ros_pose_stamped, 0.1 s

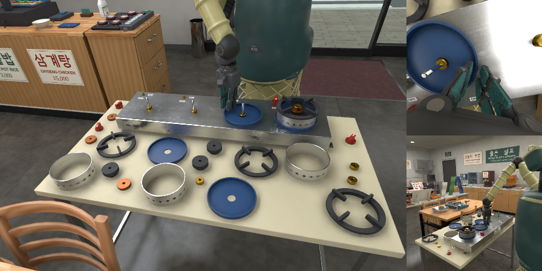R 558 23 101, 0 1 -100, -26 -97 -1, 18. Base. Camera 1388 390 665, -67 -40 -62, -47 88 -6
pose: {position: {x: 0.5576, y: 0.0231, z: 0.1015}, orientation: {x: -0.991, y: 0.132, z: -0.001, w: 0.004}}
gripper: {position: 0.0180}
base: {forward: 0.0000, left: 0.0000, turn_left: 0.000}

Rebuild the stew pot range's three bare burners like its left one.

pose: {position: {x: 0.5766, y: 0.0292, z: 0.1253}, orientation: {x: -0.991, y: 0.131, z: -0.001, w: 0.004}}
